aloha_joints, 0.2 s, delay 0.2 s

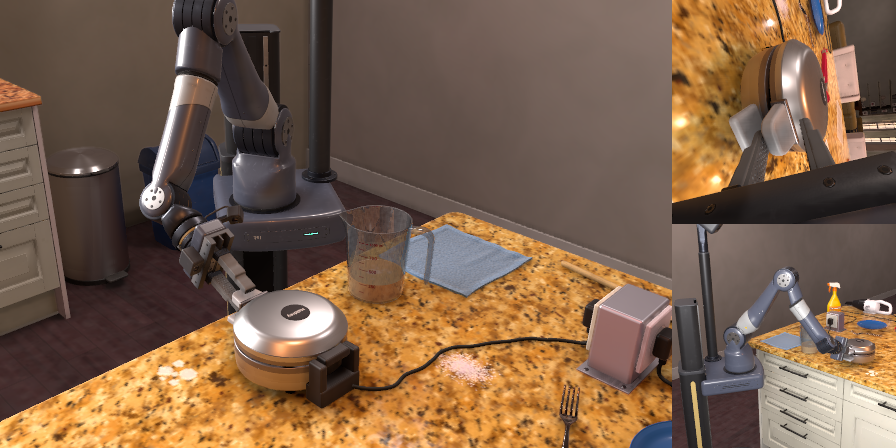R joints 31 46 97 95 55 -49, 590 -104 83, 76 49 -42, 35 23 91, 36. Torso joints 542. Camera 1598 -189 682, -88 21 -43, 22 98 2
[0.539, 0.799, 1.698, 1.658, 0.960, -0.859, 0.33, 0.542]

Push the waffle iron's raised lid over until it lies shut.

[0.554, 0.789, 1.712, 1.647, 0.966, -0.865, 0.33, 0.543]
